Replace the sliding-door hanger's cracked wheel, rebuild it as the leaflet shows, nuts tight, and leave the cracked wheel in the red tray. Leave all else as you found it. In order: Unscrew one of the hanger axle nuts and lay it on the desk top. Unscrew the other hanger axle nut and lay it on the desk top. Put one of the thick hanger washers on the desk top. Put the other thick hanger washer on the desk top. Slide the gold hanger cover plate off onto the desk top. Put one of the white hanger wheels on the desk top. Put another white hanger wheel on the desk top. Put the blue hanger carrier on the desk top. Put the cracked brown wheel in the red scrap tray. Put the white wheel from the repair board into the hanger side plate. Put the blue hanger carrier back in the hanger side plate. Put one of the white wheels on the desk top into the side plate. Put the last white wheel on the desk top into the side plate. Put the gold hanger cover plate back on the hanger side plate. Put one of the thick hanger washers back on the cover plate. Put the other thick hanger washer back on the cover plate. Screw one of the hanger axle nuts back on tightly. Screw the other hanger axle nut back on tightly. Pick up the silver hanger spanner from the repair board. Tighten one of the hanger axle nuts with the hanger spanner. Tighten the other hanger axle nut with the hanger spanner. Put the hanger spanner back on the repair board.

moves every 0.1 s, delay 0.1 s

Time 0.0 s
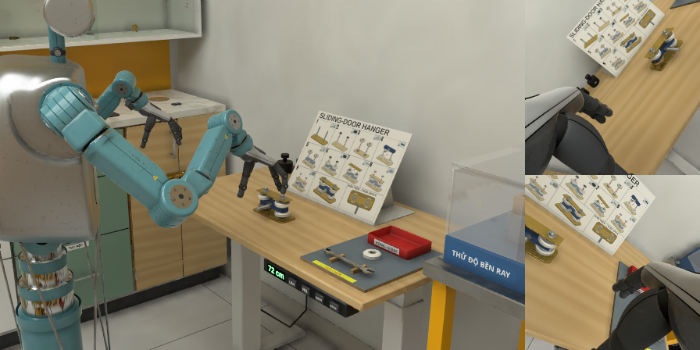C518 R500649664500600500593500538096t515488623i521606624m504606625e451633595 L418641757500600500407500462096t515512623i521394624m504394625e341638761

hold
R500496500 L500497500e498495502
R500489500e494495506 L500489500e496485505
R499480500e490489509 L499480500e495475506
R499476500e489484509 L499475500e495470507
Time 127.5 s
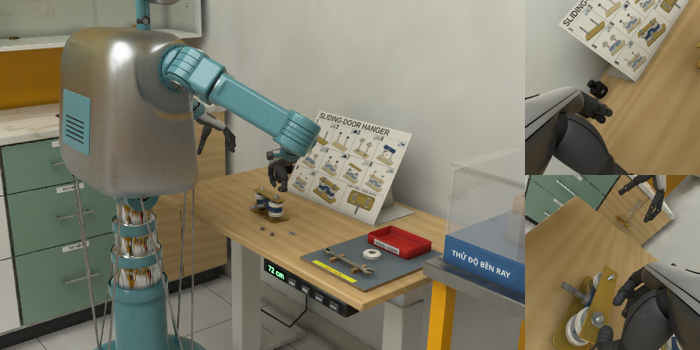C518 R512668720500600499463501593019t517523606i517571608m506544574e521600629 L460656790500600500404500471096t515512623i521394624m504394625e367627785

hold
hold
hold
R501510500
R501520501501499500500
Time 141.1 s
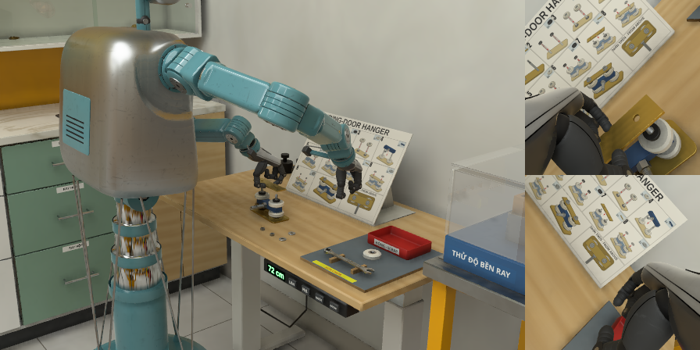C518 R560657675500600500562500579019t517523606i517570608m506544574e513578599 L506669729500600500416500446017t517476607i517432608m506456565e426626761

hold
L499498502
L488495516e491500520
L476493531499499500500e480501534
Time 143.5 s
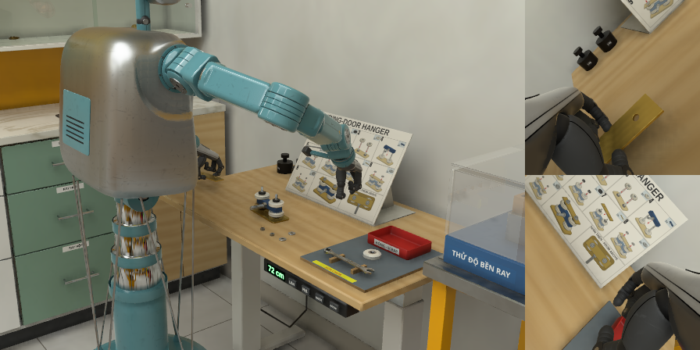C518 R560657675500600500561500579019t517523606i517570608m506544574e513578599 L453685795500600499420500440017t517476607i517432608m506455563e367613801

hold
hold
hold
Rt501498504i500504506m500500505
Rt501489514i500515515m499501521
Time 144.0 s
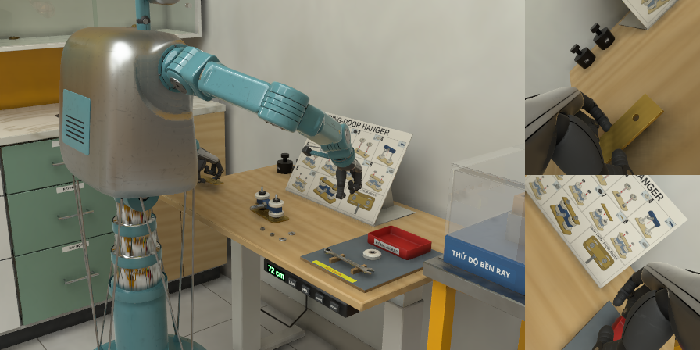C518 R560657675500600500562500579019t517523606i517570608m506544574e513578599 L453687795500600499420500440017t517476607i517432608m506455563e367613801

Rt501476517i501527516m498522542
Rt499471512i503529509m498555545
Rt500475504i505518502m499554529
Rt498487499i504508499m500540509
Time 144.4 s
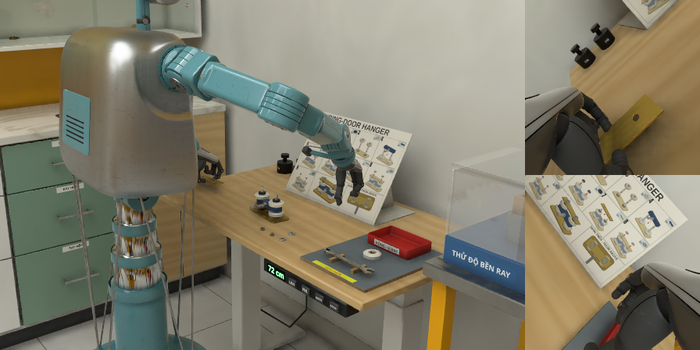C518 R560657675500600500562500579064t517502624i517598625m504563616e513578599 L453687795500600499420500440017t517476607i517432608m506455563e367613801

Rt498494499m500519500
hold
Lt499494497
R497500502t500505502i500498501m500497500
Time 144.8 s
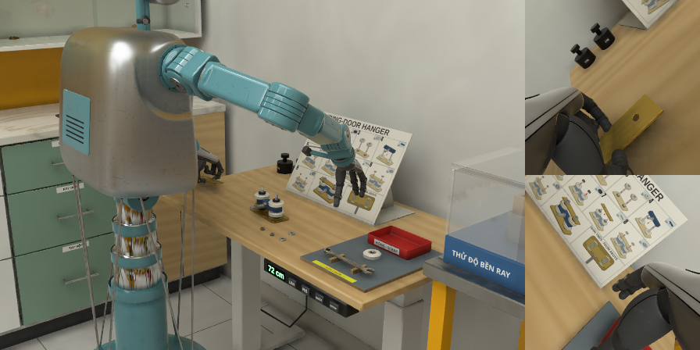C518 R560657675500600500562500579096t515488623i521606624m504605626e513578599 L453687795500600499420500440017t517476607i517432608m506455563e367613801

R484502515t500511501i500492501m500491500
R470505528500501500500t500511501i500489501m500489500
R463506535500502500500t500512500i500488500m500489500
R463505536500502500500i500489500m500489500
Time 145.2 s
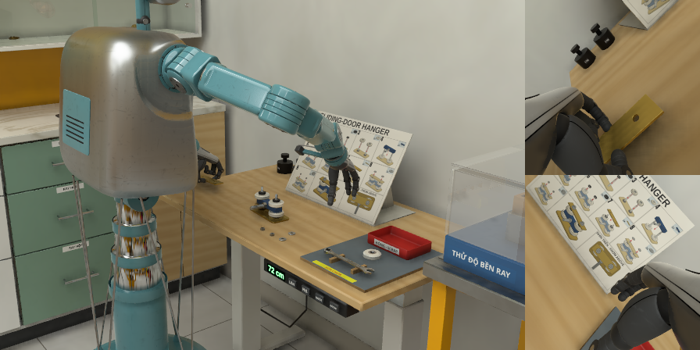C518 R553658681500600500562500579087t515496624i521598626m504598626e513580600 L453687795500600499420500440017t517475606i517432608m506455563e367613801

R462506536500502500500i500495500m500495500e507521517
R462506536500502500500t500502498i500496500m500495500
R463505537t500499500i500496500
R462506536500502500500t500504501i500494500m500495500
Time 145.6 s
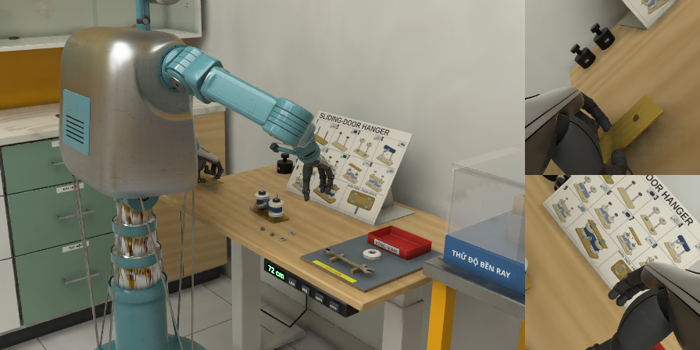C518 R537661696500600500564500577069t515504624i521588625m504589626e516590608 L453687795500600499420500440017t517475606i517432608m506455563e367613801

R462506535t500502500i500499500m500500499
R462505536500502500500t500507500i500499500m500499500
R462505536t500497500i500503500m500501500e498531538
R465505533500501500500t500499500e496527537
